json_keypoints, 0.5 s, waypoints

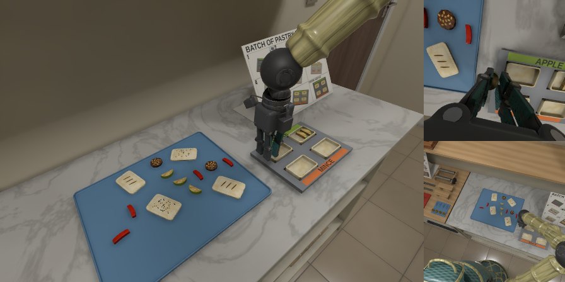R 627 -194 75, 1 1 -100, -8 -100 -1, 15. Base. Camera 333 174 499, 64 -41 -65, -57 -82 -6
{"arm": {"points": [625.7, -195.4, 194.6, 628.2, -176.7, 74.8, 625.5, -211.7, 74.4]}, "base": [0.0, 0.0, 0.000]}

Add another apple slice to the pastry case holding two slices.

{"arm": {"points": [642.6, -328.0, 189.6, 643.0, -310.7, 69.6, 643.3, -344.8, 69.6]}, "base": [0.2, 0.0, 0.000]}
